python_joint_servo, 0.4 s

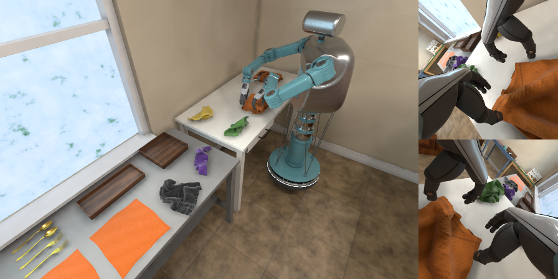R joints 73 18 -86 79 78 -53 -15, 493 7 878, -3 -9 -100, 28 96 -10, 60, tips 15 10 125, 22 84 125, 4 84 125. L joints 63 17 -89 113 33 -115 128, 384 64 878, -7 -6 -100, -77 -63 10, 59, tips 15 -10 125, 21 -84 125, 4 -84 125. Torso joints 339. Base. Camera 423 1509 1759, 18 -74 -65, -98 -20 -4
right.servo_j([1.278, 0.319, -1.501, 1.385, 1.356, -0.917, -0.268])
right.gripper.move(0.060)
right.move_thumb(0.015, 0.010, 0.125)
right.move_index(0.022, 0.084, 0.125)
right.move_middle(0.004, 0.084, 0.125)
left.servo_j([1.100, 0.297, -1.551, 1.972, 0.578, -2.007, 2.227])
left.gripper.move(0.059)
left.move_thumb(0.015, -0.010, 0.125)
left.move_index(0.021, -0.084, 0.125)
left.move_middle(0.004, -0.084, 0.125)
torso.move(0.339)
base.move(0.000, 0.000, 0.000)

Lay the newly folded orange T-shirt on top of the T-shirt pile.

right.servo_j([1.246, 0.308, -1.511, 1.348, 1.347, -0.885, -0.296])
right.move_index(0.021, 0.084, 0.125)
left.servo_j([1.129, 0.280, -1.627, 1.908, 0.595, -1.927, 2.264])
